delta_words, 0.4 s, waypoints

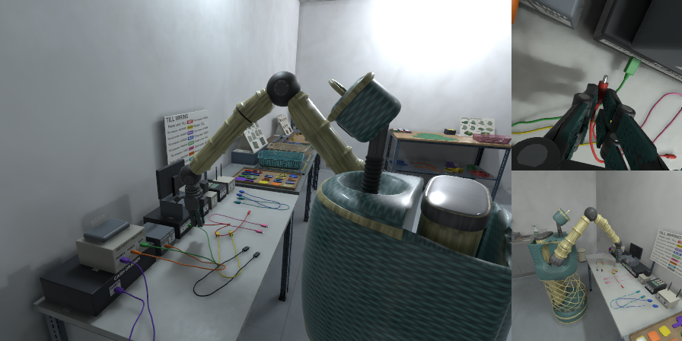R -239 580 1037, 5 98 17, 19 -17 97, 11. Base. Camera 1474, 1 31 95, 100 -2 0

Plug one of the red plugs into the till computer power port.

R left 27 down 39 away 7 tipaway 2 cw 6 close 6 B500500500
